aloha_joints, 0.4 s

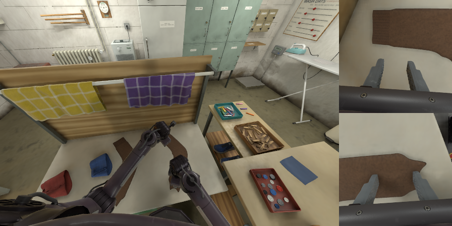R joints -6 5 -42 103 3 -95 136, 326 1 816, 0 0 -100, -99 11 0, 60. L joints 11 9 -24 97 -17 -90 -1, 520 120 882, 29 11 -95, -63 -73 -28, 40. Torso joints 811. Base. Head 9 45. Camera 135 13 1525, 70 11 -70, 15 -99 0
[0.191, 0.156, -0.416, 1.697, -0.305, -1.577, -0.014, 0.37, -0.098, 0.095, -0.735, 1.802, 0.049, -1.663, 2.376, 0.55, 0.811, 0.000, 0.000, 0.000, 0.149, 0.779]

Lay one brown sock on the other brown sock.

[0.191, 0.155, -0.416, 1.696, -0.305, -1.577, -0.014, 0.37, -0.098, 0.094, -0.735, 1.793, 0.050, -1.655, 2.376, 0.55, 0.811, 0.000, 0.000, 0.000, 0.149, 0.779]
